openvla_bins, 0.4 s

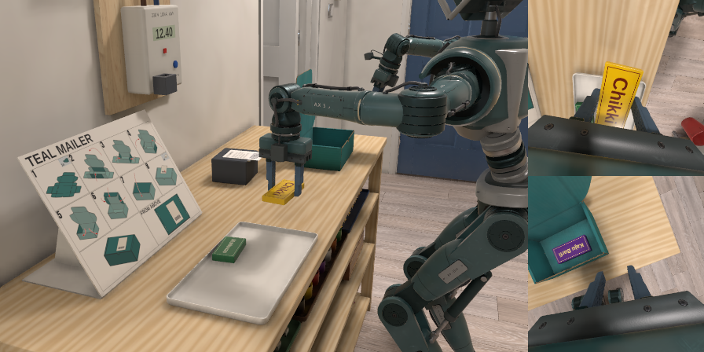R 377 -256 1824, -29 83 48, 50 -30 81, 40. L 47 28 1213, -1 94 33, 90 15 -41, 55. Base. Camera 556, 0 -94 -34

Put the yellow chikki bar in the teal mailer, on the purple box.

128 128 128 128 128 128 93 151 97 198 128 125 128 115 128 128 128
